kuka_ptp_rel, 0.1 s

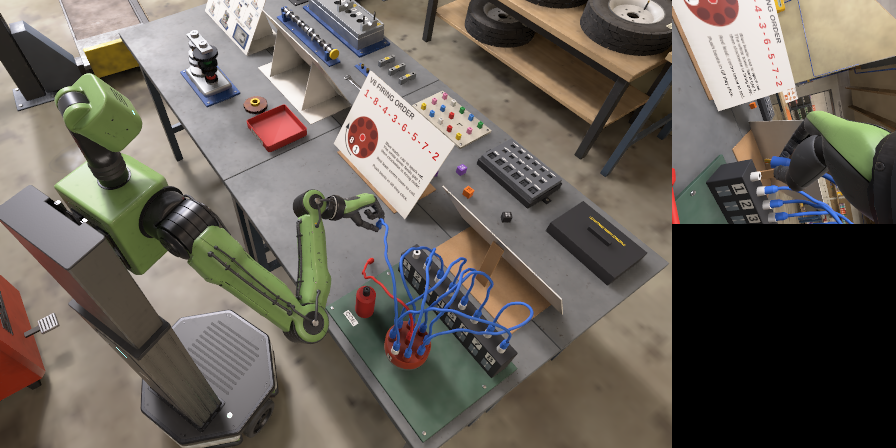R joints 1 54 134 -93 20, 452 -432 1045, 12 -67 -74, 96 -12 26, 2, tips 16 35 123, 16 60 124, 7 45 63, -10 43 56. Torso joints 718. Base. Camera -247 -767 2113, 48 33 -81, 56 -83 0

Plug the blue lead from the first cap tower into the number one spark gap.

PTP_REL {A1 3.13, A2 -1.14, A3 -5.49, A4 0.89, A5 -4.32}
GRIP(0.0)
